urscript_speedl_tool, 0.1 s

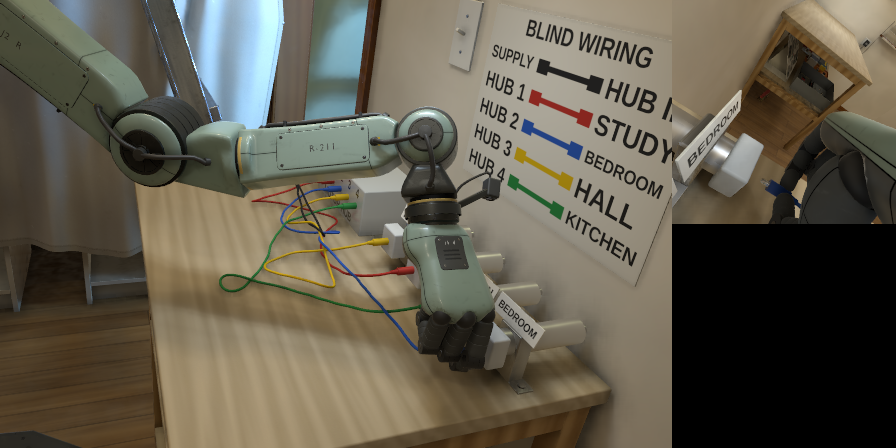R 178 434 554, -2 100 4, 26 5 -97, 0, tips 23 44 128, 25 67 130, 8 54 76, -14 51 68. Base. Camera 1315, 5 44 90, 99 -11 0

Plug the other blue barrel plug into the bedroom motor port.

speedl(in_tool([0.000, 0.000, 0.000, 0.00, 0.00, 0.00]), a=5)
rq_move(255)
set_thumb([0.000, 0.000, 0.000])
set_index([0.000, 0.000, 0.000])
set_middle([0.000, 0.000, 0.000])
set_ring([0.000, 0.000, 0.000])
set_base([0.000, 0.000, 0.00])
